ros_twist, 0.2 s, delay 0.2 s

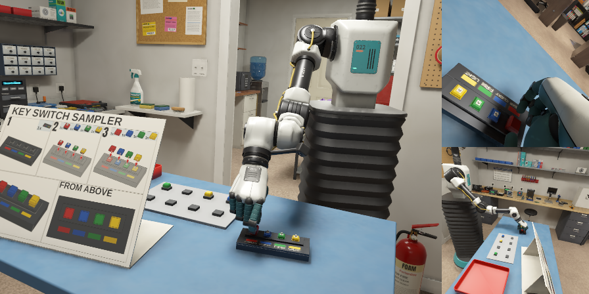R 639 -328 884, 0 0 -100, 99 -11 0, 18, tips 17 24 107, 17 69 108, 6 45 69, -10 41 61, -22 40 55. Base. Camera 1339 -319 1234, -96 -13 -23, -14 99 4

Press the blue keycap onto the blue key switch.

twist: {linear: {x: -0.141, y: -0.050, z: 0.065}, angular: {x: 0.03, y: 0.01, z: -0.10}}
gripper: {position: 0.016}
thumb: {thumb_x: -0.002, thumb_y: 0.005, thumb_z: -0.001}
index: {index_x: 0.000, index_y: 0.000, index_z: 0.000}
middle: {middle_x: 0.000, middle_y: 0.000, middle_z: 0.000}
ring: {ring_x: 0.000, ring_y: 0.000, ring_z: 0.007}
little: {little_x: -0.002, little_y: 0.001, little_z: 0.007}
cmd_vel: {linear: {x: 0.000, y: 0.000}, angular: {z: 0.00}}
